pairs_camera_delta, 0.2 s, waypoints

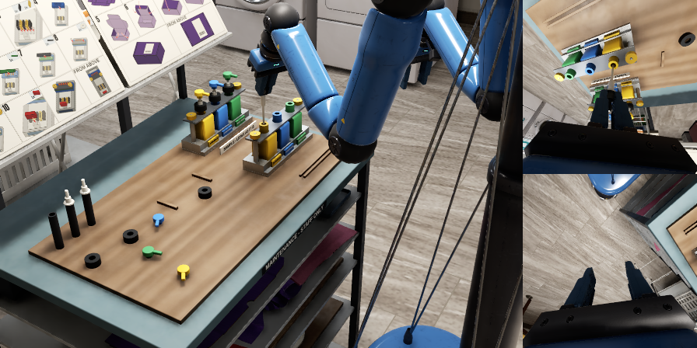R 410 -253 1819, -3 75 66, -92 24 -32, 53. L 6 -212 1649, -17 56 81, -88 28 -38, 12. Base. Camera 941, -3 -84 -54

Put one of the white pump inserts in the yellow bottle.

R: position x=+0 y=+0 z=+0 | L: position x=+1 y=+21 z=+14 rotation rx=+0.1 ry=-0.2 rz=+0.1 grip=-4 | base forward=+0 left=+0 turn_left=+0.0
